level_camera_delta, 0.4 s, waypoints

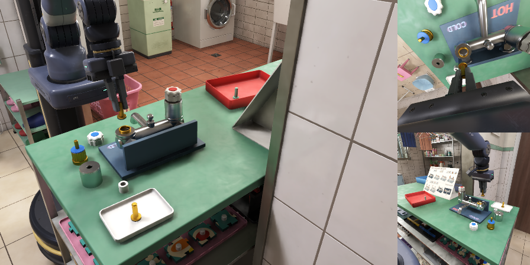R -190 378 719, 15 97 -20, 81 0 58, 10. Base. Camera 552, 0 54 84, 100 -1 0

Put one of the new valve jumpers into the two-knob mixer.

R500505515501500500490 B500500500
